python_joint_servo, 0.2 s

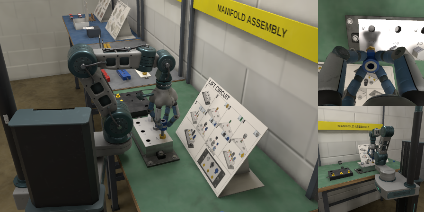R joints 85 -7 -30 133 1 77 -52, 110 -348 1043, 0 0 -100, 89 -46 0, 30, tips 0 -25 157, 24 0 158, 0 24 157, -24 0 157. Torso joints 577. Base. Camera -922 -248 1701, 87 -7 -49, -7 -100 1
arm.servo_j([1.485, -0.116, -0.529, 2.324, 0.013, 1.347, -0.906])
arm.gripper.move(0.030)
arm.move_thumb(0.000, -0.025, 0.157)
arm.move_index(0.024, 0.000, 0.158)
arm.move_middle(0.000, 0.024, 0.157)
arm.move_ring(-0.024, 0.000, 0.157)
torso.move(0.577)
base.move(0.000, 0.000, 0.000)

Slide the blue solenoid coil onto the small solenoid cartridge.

arm.servo_j([1.485, -0.114, -0.521, 2.372, 0.011, 1.290, -0.905])
arm.gripper.move(0.015)
arm.move_thumb(0.000, -0.014, 0.152)
arm.move_index(0.004, -0.001, 0.149)
arm.move_middle(0.000, 0.007, 0.149)
arm.move_ring(-0.006, -0.001, 0.149)
